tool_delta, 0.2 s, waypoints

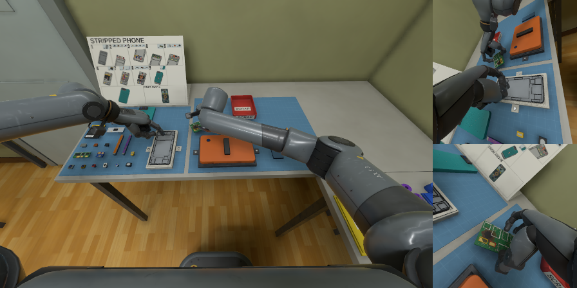R -53 517 524, 0 100 0, -30 0 95, 27, tips 16 17 108, 27 76 109, 6 45 64, -14 43 56. L -257 452 385, -5 100 -4, -79 -7 -61, 0, tips 35 -77 95, 30 -110 121, 6 -40 65, -13 -38 59. Base. Head 0 52. Camera 1339, 0 78 62, 100 0 0

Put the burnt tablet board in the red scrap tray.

R490503486500500504485t501513497i499487496m500500500r500500500 L500500500t500500500i500500500m500500501r500500500 B500500500 E500499
